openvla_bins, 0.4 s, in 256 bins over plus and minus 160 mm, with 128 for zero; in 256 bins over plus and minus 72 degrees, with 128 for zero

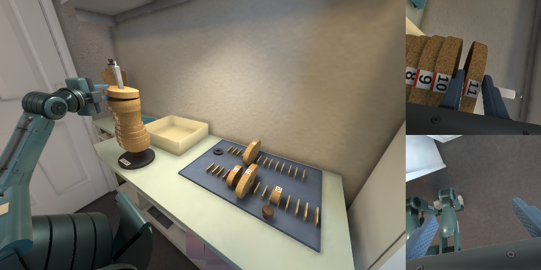R 448 243 -27, 0 90 44, 74 29 -60, 110. L -360 -161 551, 12 -43 89, -1 -90 -43, 26. Base. Head 42 26. Camera 429, 0 -90 -44

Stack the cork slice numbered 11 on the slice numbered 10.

128 128 128 128 128 128 255 128 145 97 128 128 130 61 128 128 128 128 128
